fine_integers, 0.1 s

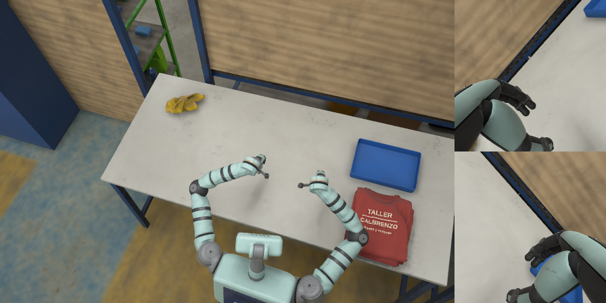R 587 -133 1101, 0 -1 -100, 100 1 0, 44, tips 13 11 105, 18 68 105, 3 68 106. L 585 147 1102, 0 0 -100, -100 0 0, 44, tips 13 -11 104, 18 -68 105, 3 -67 105. Base. Camera -300 -189 2877, 44 25 -86, 35 -93 -9
58739,-13278,110054,22116,22272,-85,4437,1258,1062,10470,1753,6754,10519,315,6765,10560,58512,14670,110246,22239,-22181,90,4397,1256,-1104,10404,1783,-6781,10540,334,-6741,10506,0,0,0

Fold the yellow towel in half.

58710,-13343,110073,22117,22272,-83,4427,1253,1070,10471,1747,6751,10591,298,6799,10550,58480,14605,110281,22239,-22184,89,4368,1255,-1124,10404,1786,-6777,10543,333,-6727,10504,980,6470,0
